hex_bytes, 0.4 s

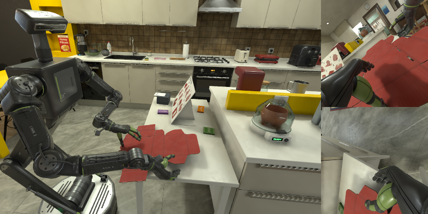R 82 589 611, 65 17 74, 31 83 -46, 57, tips 15 11 124, 21 82 125, 4 83 125, -12 84 122, -27 85 109. L -165 632 831, 46 89 -3, -89 46 5, 96, tips 15 12 123, 21 -106 124, 4 -107 125, -13 -107 122, -28 -104 102. Base. Camera 1394, 1 43 90, 100 -2 0

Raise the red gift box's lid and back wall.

7BA75CAB38008008006678008008008008008008008008008008008008008008007FC7FF802800800800000800800800800800800800800800800800800800800800800800800
